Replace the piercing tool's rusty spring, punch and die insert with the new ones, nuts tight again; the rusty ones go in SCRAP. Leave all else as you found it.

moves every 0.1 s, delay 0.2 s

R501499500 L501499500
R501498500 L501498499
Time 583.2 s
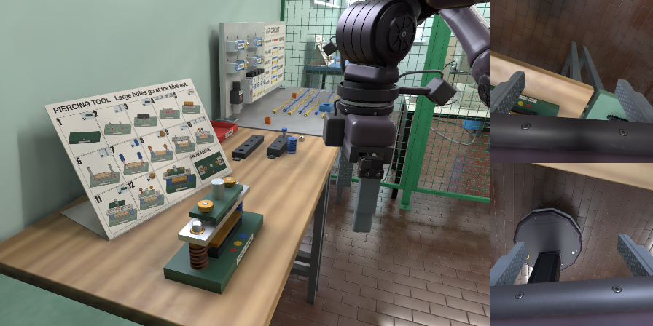C523 R568554444500600500508500600110e625484492 L537559352500600500492500400110e589486298

R501494499e498495499 L501495499e499495501
R501489499e498489499 L501489500e498490501
R502485499e498484499 L502484500e498485501
R502480500e498481499 L502480499e499482502
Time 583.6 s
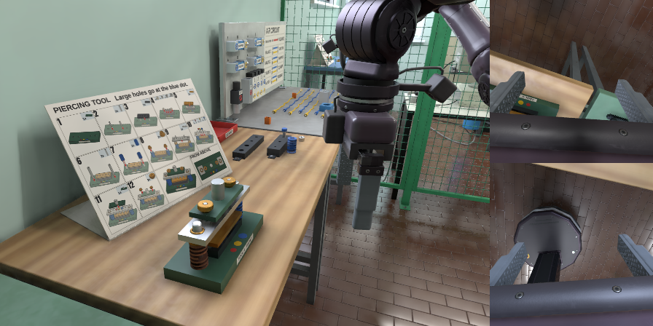C523 R568552444500600500508500600110e625481492 L537557352500600500492500400110e589484298

R501476500e499479498 L501476499e499479503
R501475500e499478498 L501476500e499479503
R501477500e498479498 L501477500e499479503
R501479499e498480498 L501478500e499480502
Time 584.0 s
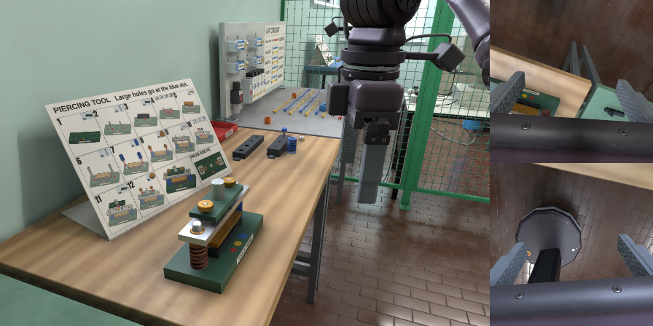C523 R568543444500600500508500600110e626475492 L537548352500600500492500400110e589477298

R501481499e497480499 L501481500e498482501
R501480499e498480499 L501481500e498481501
R501479500e498480499 L501479499e499480502
R501480500e498480499 L501480499e499481502
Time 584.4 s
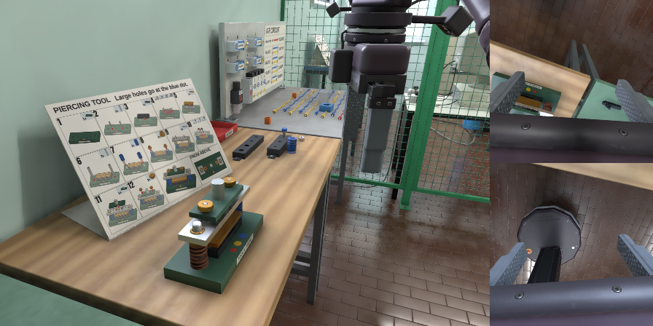C523 R568533444500600500508500600110e626463491 L537538352500600500492500400110e589466298

R501480499e498480499 L502480500e498481502
R501480499e498480499 L502480500e498481501
R501479500e498480499 L501480499e499480502
R501480500e498480499 L501481499e498481502
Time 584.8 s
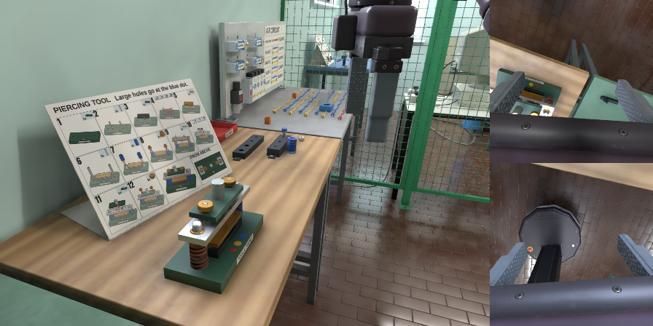C523 R568525444500600500508500600110e626457491 L538530352500600500492500400110e589459298

R501480499e498480499 L501480500e498481502
R502480499e498480499 L501480500e498481502
R502480500e498480499 L501480500e498481502
R501480500e498480499 L502479499e499480502
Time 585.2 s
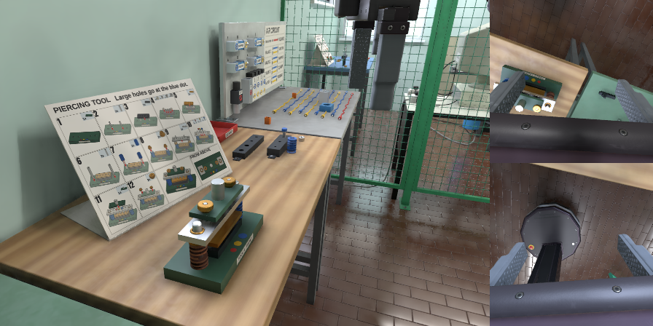C523 R568516444500600500508500600110e626448491 L537521352500600500492500400110e589451298

R501480500e498480499 L502479499e499480502
R501479499e498480499 L501480500e498481502
R501480499e498480499 L501480500e498481502
R501481499e497480499 L501481499e498481501
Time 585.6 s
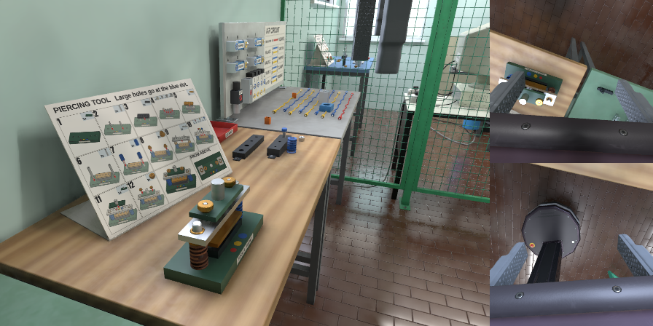C523 R568507444500600500508500600110e626439491 L537512352500600500492500400110e590441298

R502484500e497481500 L501484499e497482500
R502489500e497486501 L502489500e497487501
Re497493500 L502495500e498494502
R501498499
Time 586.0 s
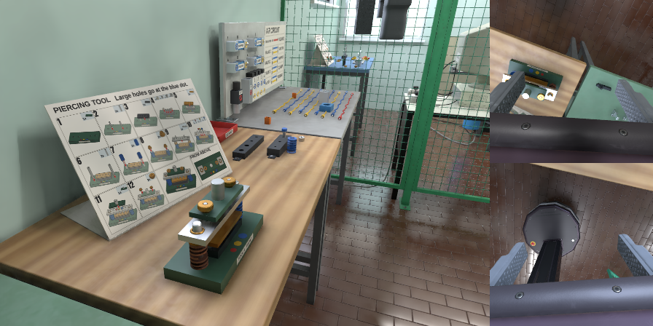C523 R568500444500600500508500600110e625430492 L537505352500600500492500400110e589433298

L501499499
hold
hold
R502499500
B502499501
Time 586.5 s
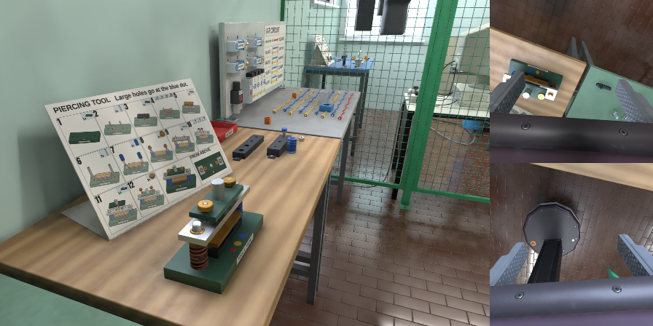C523 R568499444500600500508500600110e625429492 L537504352500600500492500400110e589431298

B507497503
B513495506
B519493510
B526490513
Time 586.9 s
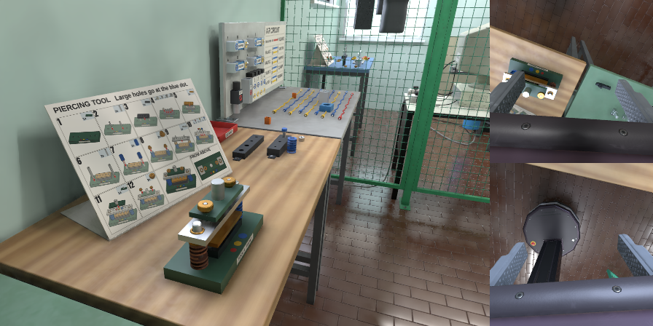C523 R565499444500600500507500600110e621429493 L536504352500600500493500400110e587431299

B532488515
B537487517
B540485519
B543484521
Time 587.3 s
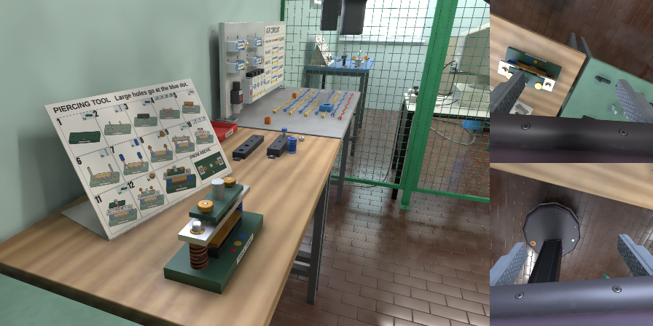C523 R551499446500600500503500600110e609429496 L525504352500600500497500400110e580431301

B547483523
B549482524
B549482524
B549482524
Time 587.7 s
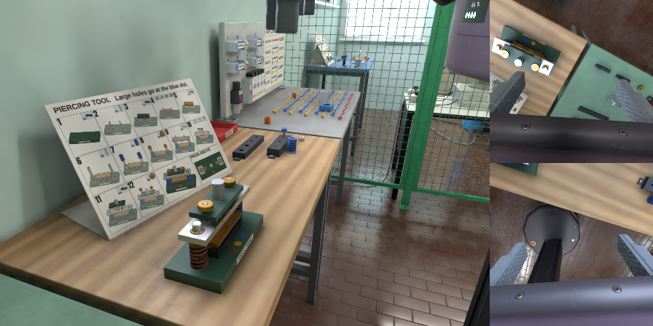C523 R528499447500600500497500600110e583429501 L508504352500600500504500400110e567431304

B549483523
B547483523
B544484521
B540485520
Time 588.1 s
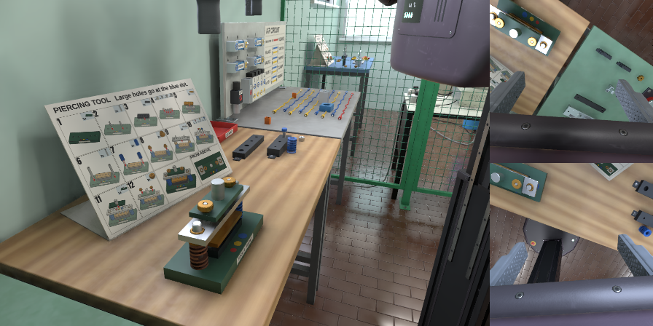C523 R502499447500600500489500599110e553429504 L489504350500600500511500401110e552431307

B536486518
B532488515
B527490512
B520492510
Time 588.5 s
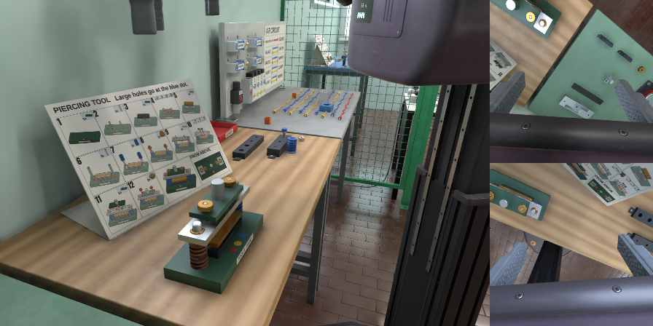C523 R479499444500600500483500598110e523429505 L473504348500600500517500402110e537431308

B514494507
B508497504
hold
hold
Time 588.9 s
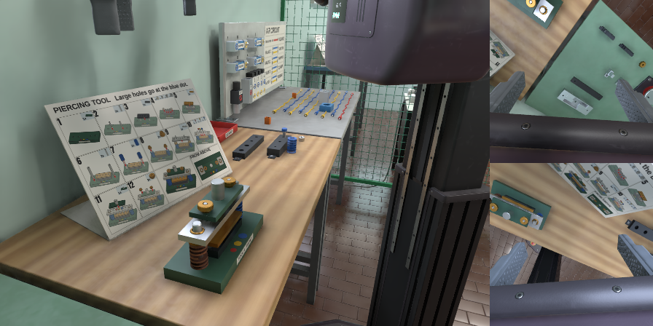C523 R471499443501600500480500598110e514429505 L467504346500600500520500402110e532431308

hold
hold
hold
hold
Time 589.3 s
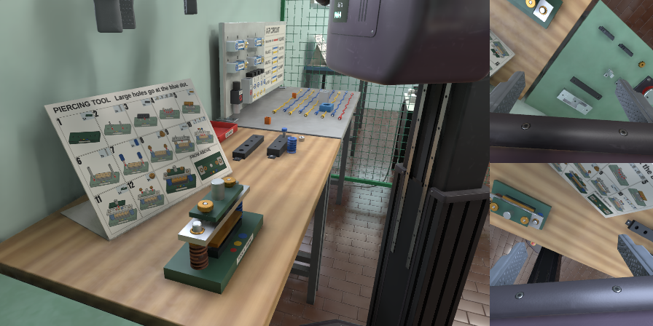C523 R472499443500600500480500598110e514429505 L468504346500600500520500402110e532431308

hold
hold
hold
R506510492500498500460 L500511499500521500460e503490509
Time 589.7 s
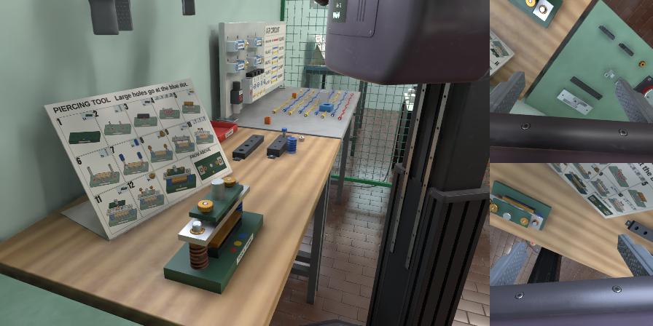C523 R471499443500600500480500598110e514429505 L467504346500600500520500402110e532431309

R509523484500496501460 L497523498500542501460e504487511
R512532478500494501460 L496526497500549501460e497498505
R514537474500493500500 L496527497500550500500
R515539472499493500460 L496527496501551500460e489510499
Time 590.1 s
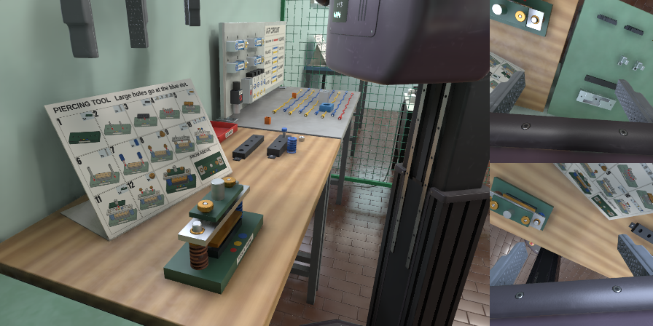C523 R474506439500600500476500597110e512429504 L467511346500600500478500402108e534428311

R515539472499493500460 L496527496501551500460e488514496
R516539473500493500462 L497527497500551501467e486518494
R516539474499493500500 L497527498500551501500e486518495
R515539474499493500500 L497527498500552500500e486518497
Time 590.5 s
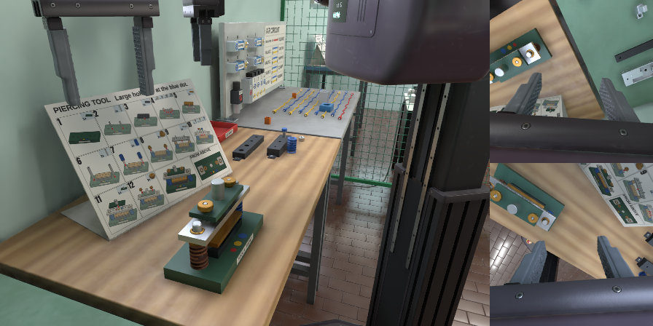C523 R480524427500600501466499594054e502432497 L464523344501600500416501446070e530432310

R515539474499493500500 L496527498500552501500e486520496
R515539474499493501500e473520465 L496526498500551501500e487521496
R515540475500493501500e472529466 L497527497500551500500e488520498
R514541476500493500500 L496527497500552500500e488520499
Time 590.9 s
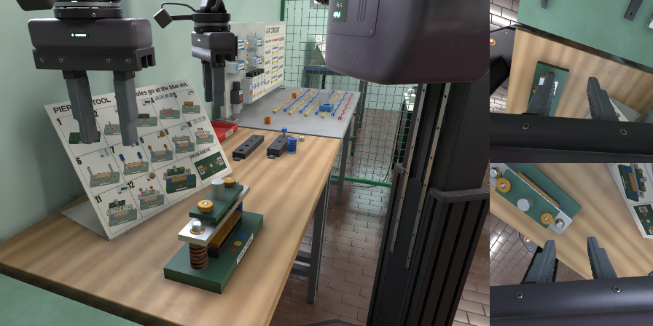C523 R486542415500600500456500590038e491436483 L462536343500600500403500523038e524440307

R513539477499494500500 L496527498500552501500e488522498
R511534482499495500500 L497527499500552501500e489521498
R508526488499496500500e489524481 L497527498500551501500e490520501
R504514495e493519494 L496526498500551501500e490520502
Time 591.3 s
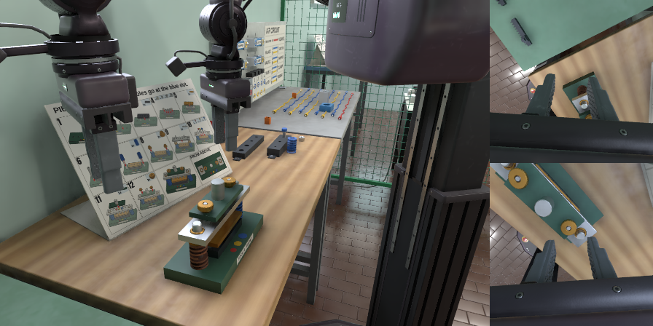C523 R492560404500600500447500585038e481448466 L460548342501600500448500586038e520449306

R502504500 L496527499500552500500e489523502
L496527500500552500500e490518504
L496527499500551501500e491518504
L496527497500551501500e491520504
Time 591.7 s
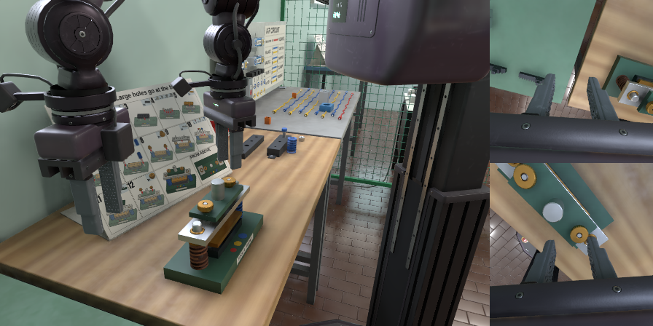C523 R493565402500600500445500584038e478455462 L457563341501600500534500594038e515459306

L497528497500552500500e492522503
L497528498500552500500e491522506
L496528499500551501500e492522506
L496527499500547501500
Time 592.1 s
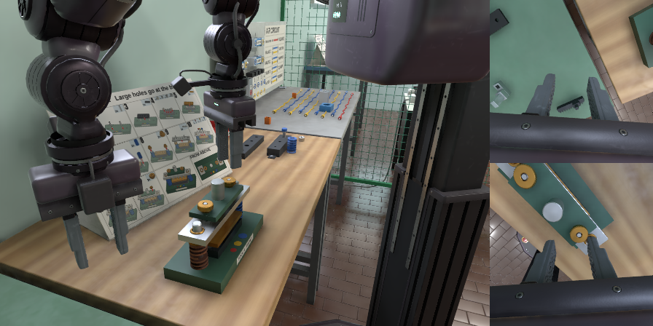C523 R493565402500600500445500584038e478455462 L455575339501600500591500541038e511468307

L498524499500540500500
L499513499500524500500
L500503500500508501500
hold
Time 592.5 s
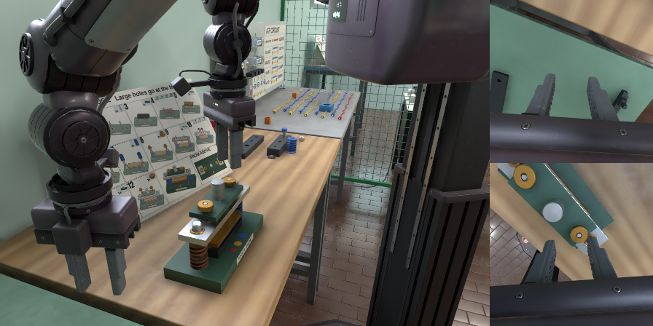C523 R493565402500600500445501584038e478454462 L454585339501600500599499487038e509472310

L502499500500500500500
hold
L501499501
hold
